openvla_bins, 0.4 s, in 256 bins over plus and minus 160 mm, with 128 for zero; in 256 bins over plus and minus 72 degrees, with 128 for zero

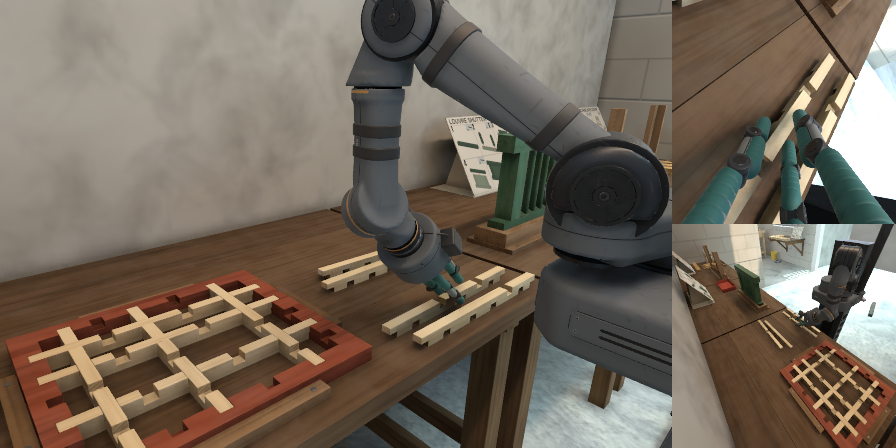R 212 119 834, 54 48 69, 50 -84 20, 31. Base. Camera 397, 1 -95 -31

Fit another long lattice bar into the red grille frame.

128 128 128 128 128 128 40 128 128 128
